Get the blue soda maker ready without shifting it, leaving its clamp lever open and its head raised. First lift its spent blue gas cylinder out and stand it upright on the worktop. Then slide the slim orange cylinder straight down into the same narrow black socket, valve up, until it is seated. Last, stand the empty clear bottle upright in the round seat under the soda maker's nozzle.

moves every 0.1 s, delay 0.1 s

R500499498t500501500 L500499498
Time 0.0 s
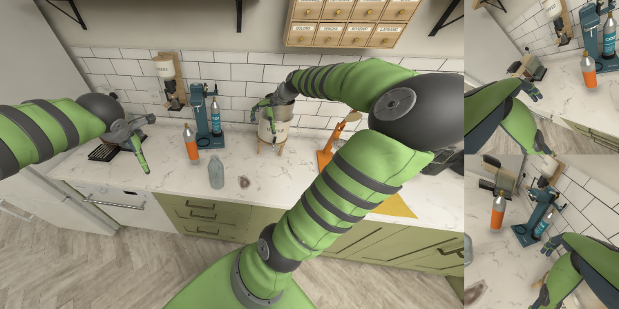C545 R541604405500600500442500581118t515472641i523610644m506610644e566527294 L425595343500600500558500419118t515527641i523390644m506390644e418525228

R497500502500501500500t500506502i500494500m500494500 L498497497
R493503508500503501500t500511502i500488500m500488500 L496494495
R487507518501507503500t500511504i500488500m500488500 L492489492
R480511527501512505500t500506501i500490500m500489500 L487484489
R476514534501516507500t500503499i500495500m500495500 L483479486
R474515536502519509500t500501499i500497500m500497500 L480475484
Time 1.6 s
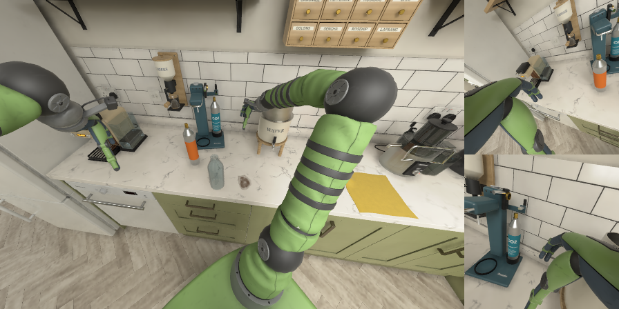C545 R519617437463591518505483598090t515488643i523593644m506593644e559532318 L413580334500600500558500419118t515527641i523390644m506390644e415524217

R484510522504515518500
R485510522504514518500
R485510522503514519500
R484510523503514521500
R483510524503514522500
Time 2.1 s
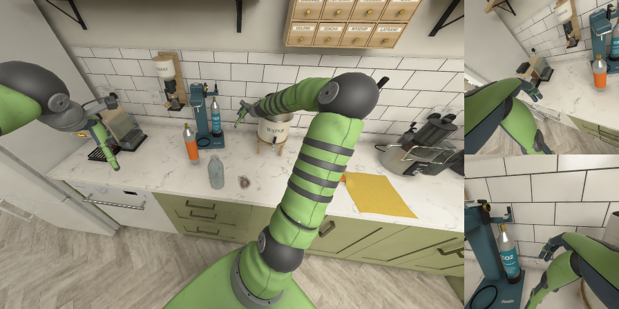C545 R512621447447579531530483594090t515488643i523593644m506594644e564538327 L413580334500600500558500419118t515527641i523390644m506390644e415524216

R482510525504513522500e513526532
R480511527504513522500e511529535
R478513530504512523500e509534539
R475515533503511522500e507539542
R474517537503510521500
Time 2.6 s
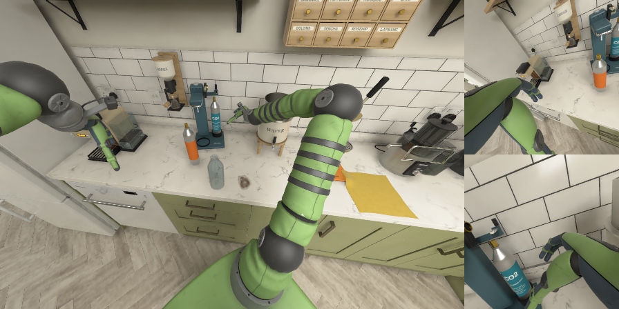C545 R504625459432558545550491586090t515488643i523593644m506594644e569550341 L413580334500600500558500419118t515527641i523390644m506390644e415524216

R474515536503508518500
R478513531502506514500
R484509522501504509500
R491504512501503505500
R495501504
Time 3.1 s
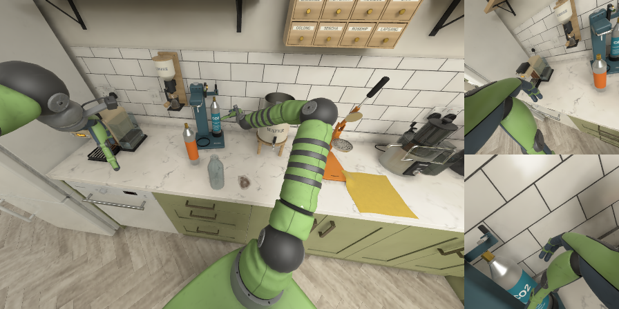C545 R496630472427543553558500581090t515488643i523593644m506594644e569562353 L413580334500600500558500419118t515527641i523390644m506390644e415524216

hold
hold
hold
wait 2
R500497497 L499499497
hold
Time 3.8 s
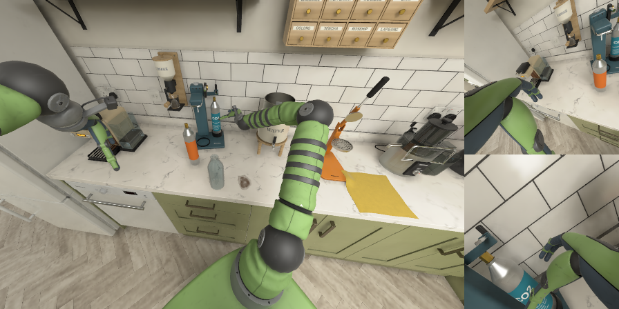C545 R495631474427541554560500580090t515488643i523593644m506594644e568564354 L413580334500600500558500419118t515527641i523390644m506390644e415524216

hold
hold
L500499498
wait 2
R493498502
R484498507
R471498514500499500500
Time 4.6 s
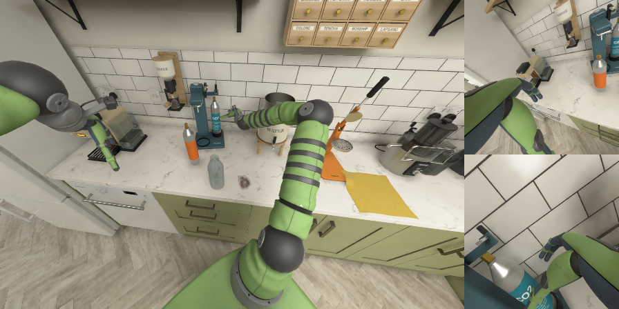C545 R493630474427541554560500580090t515488643i523593644m506594644e567564355 L413580333500600500558500419118t515527641i523390644m506390644e415524216

R463498519
R460498520
R462498518
R468498514
R475498510
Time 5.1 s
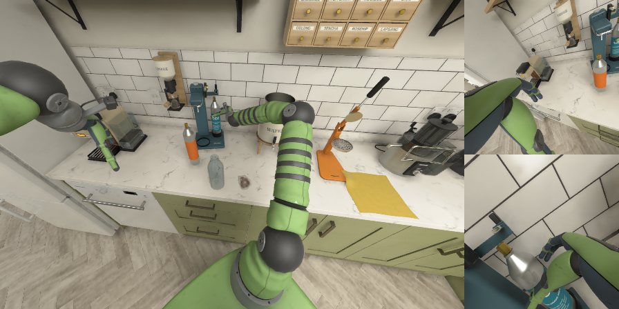C545 R479630482426541554559500581090t515488643i523593644m506594644e556568362 L413580333500600500558500419118t515527641i523390644m506390644e415524216

R485499506
R492498502
hold
hold
hold
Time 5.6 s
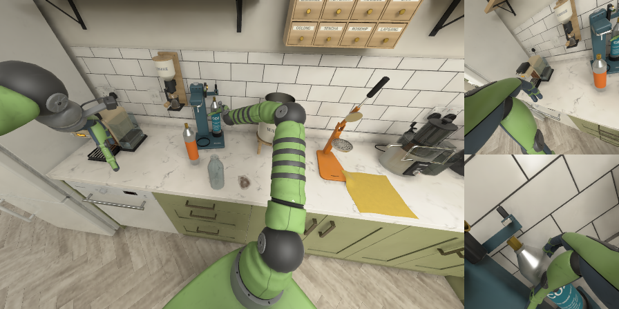C545 R475630484426541554559500581090t515488643i523593644m506594644e553570363 L413580333500600500558500419118t515527641i523390644m506390644e415524216

Rt500502500i500497500m500497500
Rt500504500i500495500m500495500
Rt500504500i500495500m500495500
Rt500504501i500495500m500495500
Rt500505501i500495500m500495500
Rt500505501i500495500m500495500
Rt499505501i500495500m500495500
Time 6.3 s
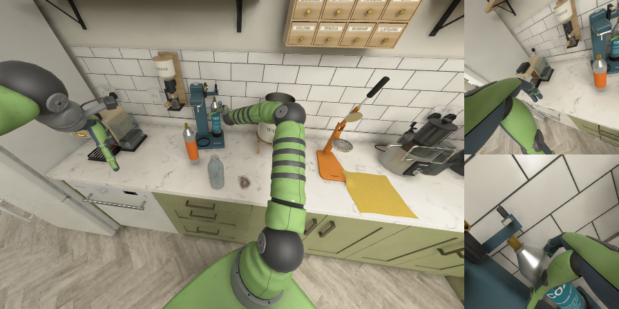C545 R475630484426541554559500581077t516494644i523586644m506586644e553570363 L413580333500600500558500419118t515527641i523390644m506390644e415524216

Rt499505501i500495500m500500499
Rt499500500i500499500m500501500
Rt500510502i500494499m500496499
Rt501521504i499486498m500490499
Rt501531504i498480496m500487498
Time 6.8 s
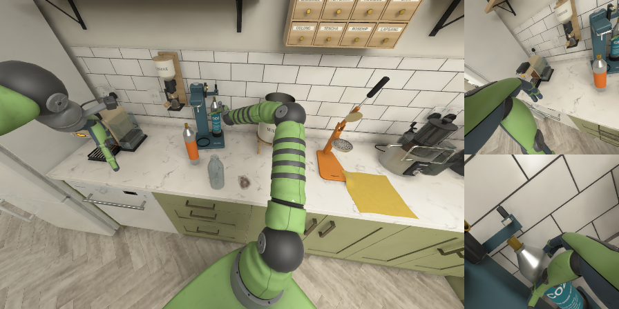C545 R475630484426541554559500581069t515499645i523582644m506585644e553570363 L413580333500600500558500419118t515527641i523390644m506390644e415524216

R500498499501500500500
R500498499502500499500t502528502i498479495m500486497
R500497498503500498500
R499494495504500498500t502526502
R497490492505500498500
